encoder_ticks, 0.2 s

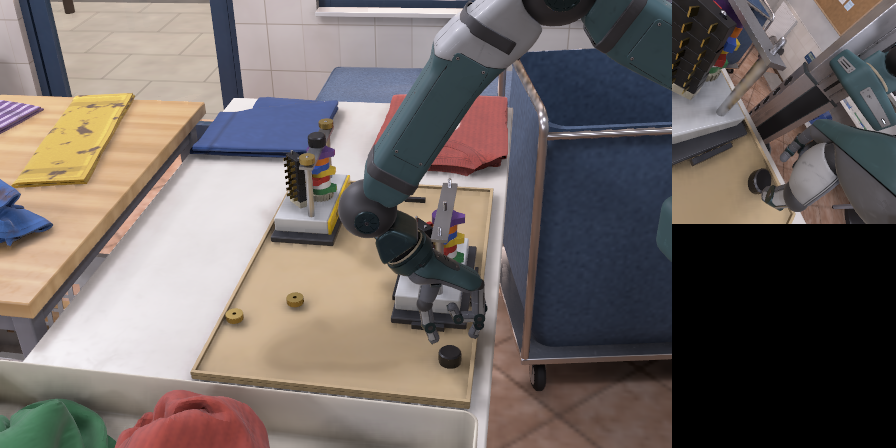R joints 32 49 100 69 167, 377 -210 61, 5 13 -99, -93 37 0, 26, tips 15 19 125, 15 75 125, 6 44 74. Torso joints 695. Base. Camera 932 547 805, -38 -77 -52, -88 48 -5
2417,2605,3187,2831,3946,26,15,19,125,15,75,125,6,44,74,695,0,0,2048

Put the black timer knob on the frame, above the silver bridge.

2415,2627,3174,2821,3947,26,15,19,124,15,75,125,6,44,73,695,0,0,2048
